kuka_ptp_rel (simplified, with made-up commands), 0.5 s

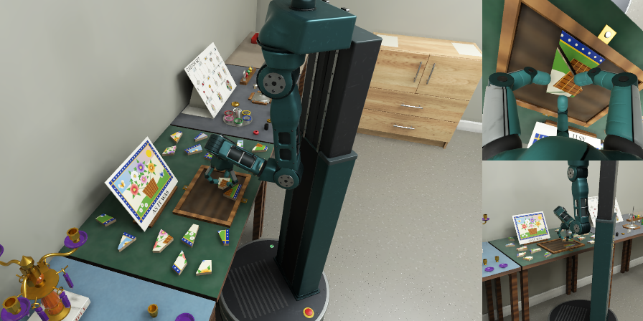R joints 38 -17 126 -42 -105 -103, 187 -176 48, -1 0 -100, 61 79 0, 41, tips 0 -29 138, 25 14 136, -24 14 137. Torso joints 677. Base. Camera 501 784 952, -29 -73 -62, -93 36 2

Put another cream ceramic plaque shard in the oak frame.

PTP_REL {A1 -0.49, A2 -0.75, A3 -4.25, A4 0.02, A5 3.55, A6 3.64}
GRIP(26.2)
